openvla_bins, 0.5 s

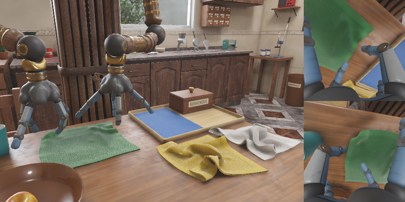R -380 100 758, 0 95 32, 99 4 -12, 66, tips 0 -43 179, 145 0 157, 0 43 179, -146 0 157. L -143 65 850, -4 96 29, -27 -29 92, 66, tips 0 43 179, 146 0 157, 0 -43 179, -146 0 157. Base. Camera 389, 0 -95 -30

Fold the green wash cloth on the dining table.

136 133 111 128 148 134 86 128 128 128 128 128 128 128 128 128 128 128 128 128 133 113 127 68 112 86 128 128 128 128 128 128 128 128 128 128 128 128 128 128 128
